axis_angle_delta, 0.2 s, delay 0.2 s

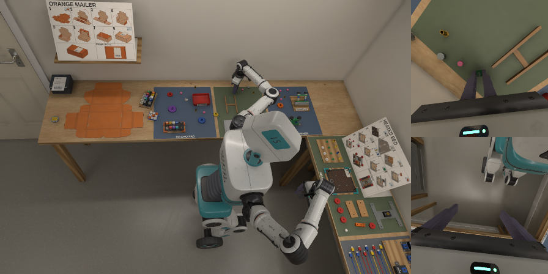R 303 -217 1064, 0 0 -100, 0 100 0, 128. L 152 720 812, 0 0 -100, -57 -82 0, 17. Base. Camera -340 -582 2394, 13 50 -86, 99 -9 10

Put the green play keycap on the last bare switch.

right position: 0.0 0.0 0.0
left position: 0.0 0.0 1.1; rotation: -0.24 -0.69 0.68 0.2; gripper: 0.0
base: 0.0 0.0 0.0
